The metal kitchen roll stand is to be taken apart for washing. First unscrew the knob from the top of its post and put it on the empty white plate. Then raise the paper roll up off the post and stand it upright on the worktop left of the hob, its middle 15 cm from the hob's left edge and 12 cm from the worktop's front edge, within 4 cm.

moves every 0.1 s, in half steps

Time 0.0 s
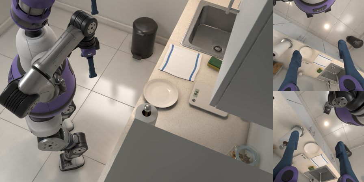C555 R467710425500600500462500593100e421684366 L464691495500600500463500593100e406667540

hold
R504502498500506500500e506502496
R512504494500516500496e518506492
R524510490500536500500e532512486
R538514484500558500495e528510490
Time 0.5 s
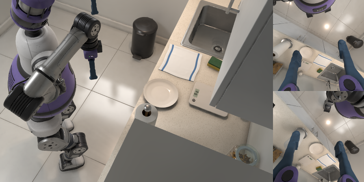C555 R471711423500600500482500598092e425685365 L464691495500600500463500593100e406667540

R552518480500576500500e516502500
R558522476500588500496e518500500
R562524474500592500500e526504496
R564524474500594498495e522500502
R562524474500596498500e522500504
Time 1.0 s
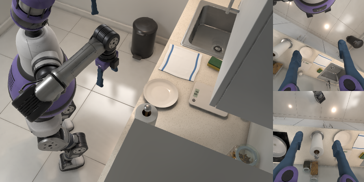C555 R488717416500600500563500578082e431686364 L464691495500600500463500593100e406667540

R562522474500596498496e522498506
R562522474500594500500e528500504
R562524474500594500495e528496510
R564524474498596498500e530498508
R562522474498596498496e532498508
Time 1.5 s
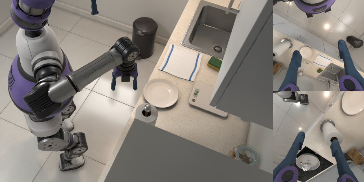C555 R505724409500600500600500497070e439685366 L464691495500600500463500593100e406667540

R562524474500594498500e536504506
R562524474500594498496e534500510
R564524474500594498500e538504510
R562522474500594498496e540504512
R558522476500590500500e536504514
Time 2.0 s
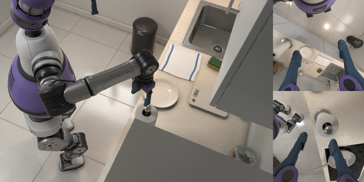C555 R523730402500600500559500420061e449686369 L464691495500600500463500593100e406667540

R552520478500580498500e536506512
R540514484500562498500e526504510
R526508490500540498500
R512504496500520498500
R504502498
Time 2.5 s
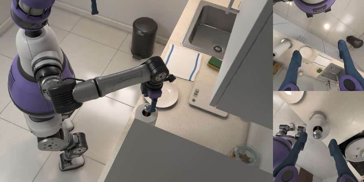C555 R531733399500600500521500402061e455686372 L464691495500600500463500593100e406668540

hold
R500500500498500500500
hold
R500500502500500500500
R500502500500506500500e502504494
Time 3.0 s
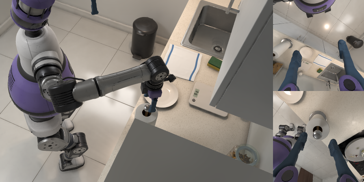C555 R531733399500600500520500402061e455686372 L464691495500600500463500593100e406668540

R498504500500518500497e504512488
R498510500500540500500
R500514500500564500500e500504496
R498516502500580500500e500504494
R498520500502590500500e498504494
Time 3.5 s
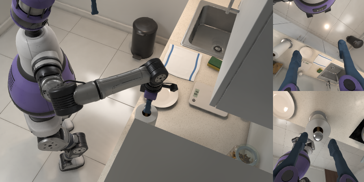C555 R530737399500600500466500406058e456688371 L464691495500600500463500593100e406667540

R498522500502594500500e496500498
R498522502500594500500e500506494
R498520502498594500500e500504496
R498522502500596500500e500504496
R498520502500592500500e498498500
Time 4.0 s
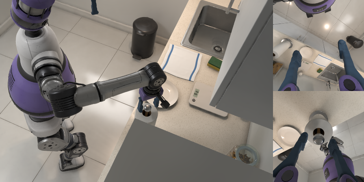C555 R530743399500600500405500469058e455688370 L464691495500600500463500593100e406667540

R498518500500586500500e500502496
R500514500500568500500e500504496
R500510500500544500500
R500506500500522500500
R498502500500508500500
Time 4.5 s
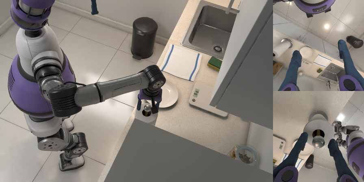C555 R530746399500600500401500514058e455688370 L464691495500600500463500593100e406667540

hold
hold
hold
R502498502
R502498502500500500460
hold
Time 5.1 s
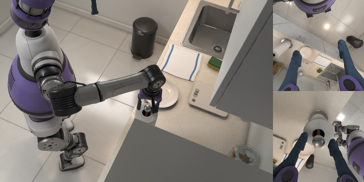C555 R530746399500600500401500514058e455688370 L464691495500600500463500593100e406667540

hold
hold
hold
hold
R500500500500496500500
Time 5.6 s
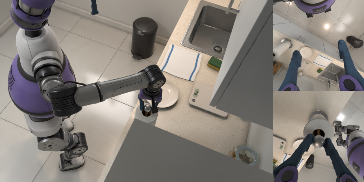C555 R530746399500600500401500514030e455688370 L464691495500600500463500593100e406667540

R500500500500474500500
R500498500500448500500
R500498500500420500500
R500498500500400500500
R500498500500392500500
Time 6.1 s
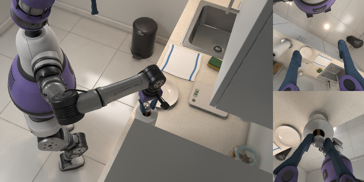C555 R530746399500600500414500448030e457693366 L464691495500600500463500593100e406667540

R502498500500390500500
R502498500500390500500
R502498500500392500500
R500498500500392500500
R500500500500390500500
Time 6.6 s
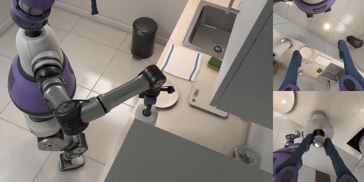C555 R530745399500600500502500400030e460701361 L464691495500600500463500593100e406667540

R502498502500390500500e512530488
R502498502500390500500
R502500502500390500500
R500500502500390500500
R500500502500390500500
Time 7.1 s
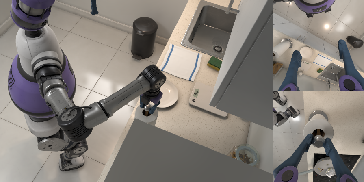C555 R530745399500600500588500453030e463708359 L464691495500600500463500593100e406668540

R500500502500392500500
R500500502500390500500
R500500502500390500500
R500498502500390500500e510516496
R500498502498390500500
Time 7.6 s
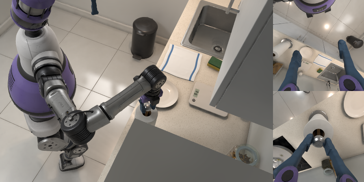C555 R530745399500600500585500553030e465712357 L464691495500600500463500593100e406667540

R500498502500390500500
R498498504500390500500
R498498502500392500500
R498498502500400500500
R498498502500426500500
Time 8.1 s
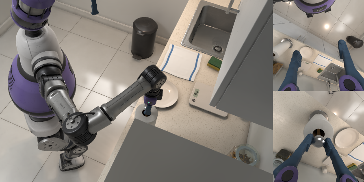C555 R530745399500600500503500600030e466714357 L464691495500600500463500593100e406667540

R498498502500456500500
R498498502500480500500
hold
hold
R498500500500500500518
hold
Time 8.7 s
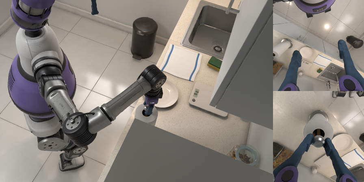C555 R530745399500600500489500599030e466714357 L464691495500600500463500593100e406667540

hold
hold
hold
hold
R500500500500504500500
R500498500500526500500e504502502
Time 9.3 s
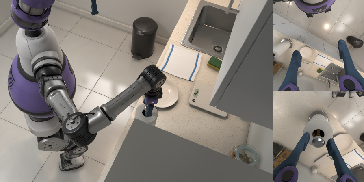C555 R530745399500600500490500600048e466714357 L464691495500600500463500593100e406667540

R500498500500556500500
R502502500500584500500
R500500500500604500500
R500500500500614500500
R500500500500616500500e496492502
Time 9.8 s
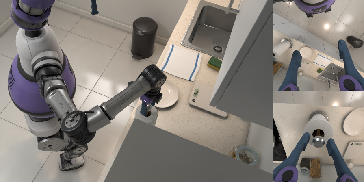C555 R530745399500600500566500575048e465712357 L464691495500600500463500593100e406667540

R500500500500616500500
R500500500500616500500
R500500500500616500500
R500498500500616498500e494490502
R500500500500616498500
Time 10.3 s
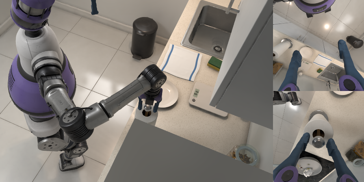C555 R530745399500600500597500474048e464709358 L464691495500600500463500593100e406668540

R500500500502616500500
R500500500502616500500
R500500500500616500500
R500500500500616500500
R500500502500614500500e492480508
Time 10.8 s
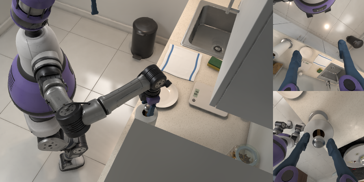C555 R530745399500600500519500402048e461703360 L464691495500600500463500593100e406668540

R500500502500612500500
R500500500500606500500
R500498500500578500500
R500500500500548500470
R500500500500522500500
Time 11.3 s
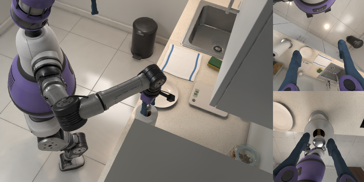C555 R530745399500600500441500419048e459697363 L464691495500600500463500593100e406667540

hold
hold
R500500500
hold
R502500500500496500500
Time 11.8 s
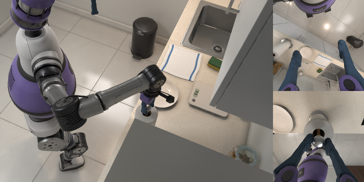C555 R530745399500600500439500421031e459697363 L464691495500600500463500593100e406667540

R502500500500476500500
R502500500500450500500
R502500500500422500500
R500500500500402500500
R500500502500394498500
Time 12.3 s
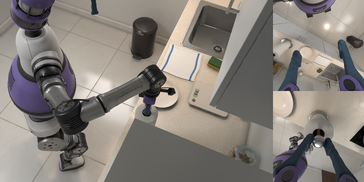C555 R530745399500600500491500400031e460701361 L464691495500600500463500593100e406667540

R502498502500392500500
R502500502500392500500e514528490
R500500502500392500500
R500500500500392500500
R500500502500392500500
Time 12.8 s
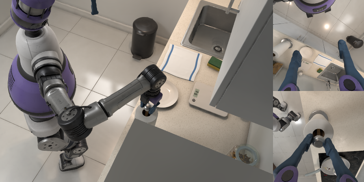C555 R530745399500600500580500440031e463707359 L464691495500600500463500593100e406667540

R500498502500392500500
R500500502500392500500
R500500502500392500500
R500500502500392500500
R500500502500392500500e508518496
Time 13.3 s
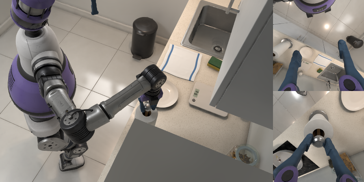C555 R530745399500600500593500538031e465711358 L464691495500600500463500593100e406667540

R500500502500392500500
R500500502500392500500
R498498502500392500500
R498498502500394500500
R498498502500402500500
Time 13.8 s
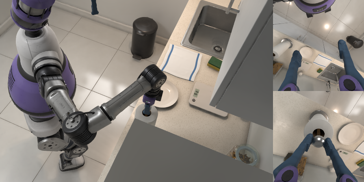C555 R530745399500600500516500599031e466714357 L464691495500600500463500593100e406668540

R498498502500428500500
R498500502500456500500
R498500502500478500500
hold
hold
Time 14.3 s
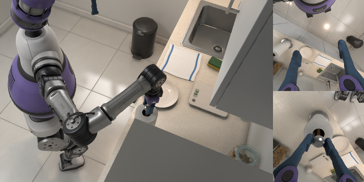C555 R530745399500600500478500597031e466714357 L464691495500600500463500593100e406668540

R500500500500500500517
hold
hold
hold
R500500500500506500500
R500500500500528500500e502504500
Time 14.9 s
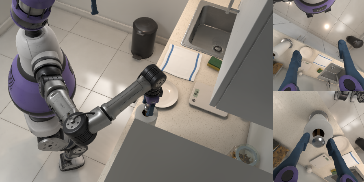C555 R530745399500600500479500598048e466714357 L464691495500600500463500593100e406668540

R500500500500556500500
R500500500500584500500e492484502
R500498500500604500500
R498498500500614500500
R500500500502616500500
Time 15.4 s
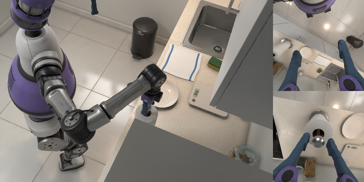C555 R530744399500600500557500582048e465711358 L464691495500600500463500593100e406667540

R500502500502616500500
R500500500500616500500
R500500500500616500500
R500500500500616500500
R500500500500616500500
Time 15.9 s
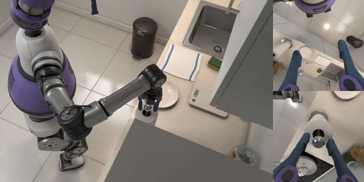C555 R530745399500600500599500485048e462706359 L464691495500600500463500593100e406667540

R500500500500616500500
R500500500500616500500
R500498500500616500500
R500500500500616498500e490478510
R500500500500614498500
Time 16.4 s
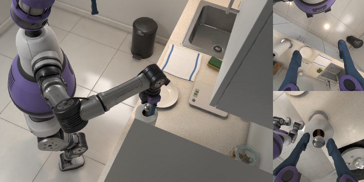C555 R530744399500600500530500405048e459699362 L464691495500600500463500593100e406667540

R500500500500612500500
R500500500500606500500
R500500500500578500500e494486508
R500500500500546500470
R500500500500522500500
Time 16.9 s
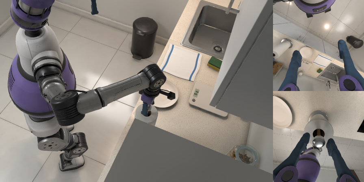C555 R530745399500600500451500413048e457693366 L464691495500600500463500593100e406667540

hold
hold
R500500502500496500500
R500498502500474500500
R500498502500448500500
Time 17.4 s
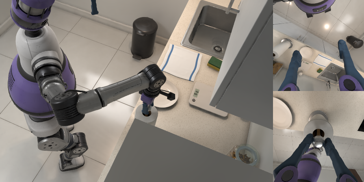C555 R530745399500600500455500411031e457694365 L464691495500600500463500593100e406667540

R500498502500422500500
R500498500500404500500
R500498500500394500500
R500498502500392500500
R500498502500394500500
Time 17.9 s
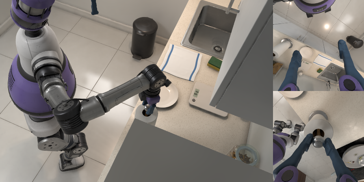C555 R530744399500600500542500409031e460701361 L464691495500600500463500593100e406667540

R500498502500394500500
R500498502500394500500e512528490
R500498502500394500500
R500498500500392500500
R500498500500392500500
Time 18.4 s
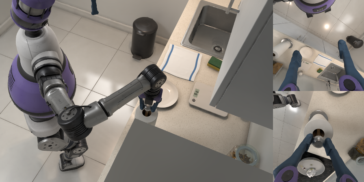C555 R530744399500600500599500489031e463707359 L464691495500600500463500593100e406668540

R500498502500394500500
R500498502500394500500
R500498502500394500500
R500498502500392500500
R500498502500392500500
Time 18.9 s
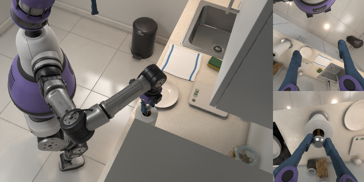C555 R530744399500600500561500579031e465710358 L464691495500600500463500593100e406668540

R500498502500394500500e508516496
R500498502500396500500
R500498502500402500500
R500496502500428500500
R500494500500456500500
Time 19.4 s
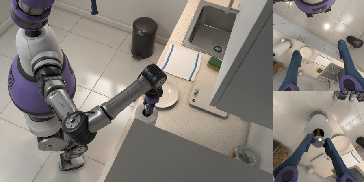C555 R530744399500600500476500597031e466713357 L464691495500600500463500593100e406667540

R500494500500480500500
hold
hold
hold
R500494500
R500486500
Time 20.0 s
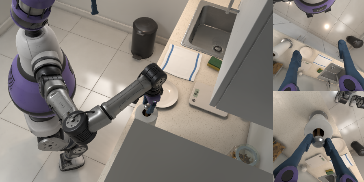C555 R530743399500600500468500595031e466713358 L464691495500600500463500593100e406667540

R500472502
R502464510500498498500
R514472540502494496500
R526486572502492494500
R534500592504490492500
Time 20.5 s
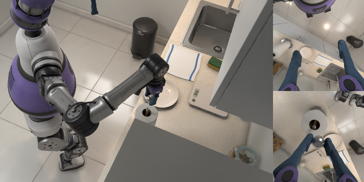C555 R533736408502600501464500593031e469705364 L464691495500600500463500593100e406667540

R538510600506488492500
R538520600506488492500e538482550
R536530596506490490500
R534546590506490490500
R530560584506490492500
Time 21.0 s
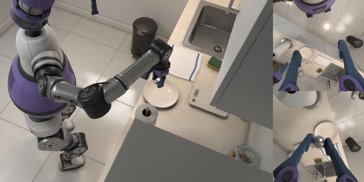C555 R543743434510599505455500589031e479699378 L464691495500600500463500593100e406667540

R526574572504492494500
R522586560504494494500
R518596548504496494500
R516598542504496496500
R516600540502496496500
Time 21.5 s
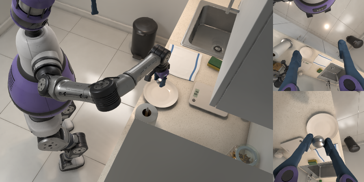C555 R549766451513599509449499586031e488703387 L464691495500600500463500593100e406667540

R516600538502496496500e534534526
R514600538502496496500
R514598534502498496500
R510596524
R504592512
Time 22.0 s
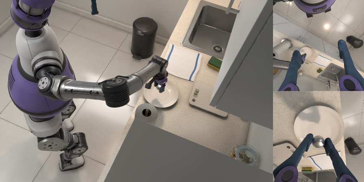C555 R552794460516598510447500585031e497712396 L464691495500600500463500593100e406667540

R502578502
R500558500
R500538498
R498524498
R500512500
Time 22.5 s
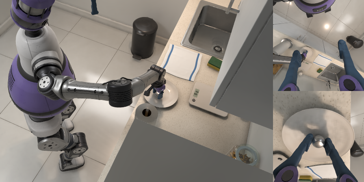C555 R553808461516598510447500585031e500717399 L464691495500600500463500593100e406667540

R500508500500498500500
hold
hold
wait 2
R500502500500500500515
hold
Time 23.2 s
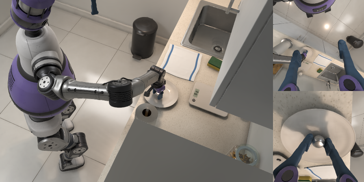C555 R553809461516598510447500585033e500718399 L464691495500600500463500593100e406667540

hold
hold
R500494500
R498484498
R494466496500500500503
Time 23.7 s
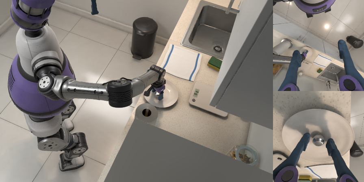C555 R552807460516598510447500584049e500717398 L464691495500600500463500593100e406667540

R490446494e484480478
R486426488500506498506e476470470
R480414480498514496500e468458468
R474408472496520494508
R470408464496528494500
